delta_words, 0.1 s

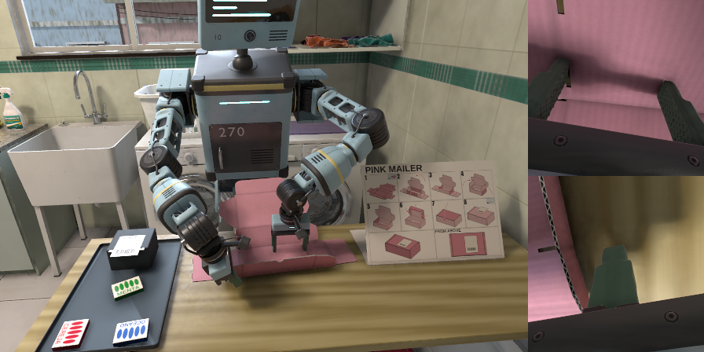R -85 623 711, 37 91 20, 19 14 -97, 0. L 69 643 890, -1 99 17, -100 0 -5, 86. Base. Camera 1440, -1 40 91, 100 2 0

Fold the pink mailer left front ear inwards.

R left 27 down 5 away 10 tipnear 1 cw 1 tipleft 1 open 1 L right 2 down 12 away 1 ccw 1 open 1 B500500500
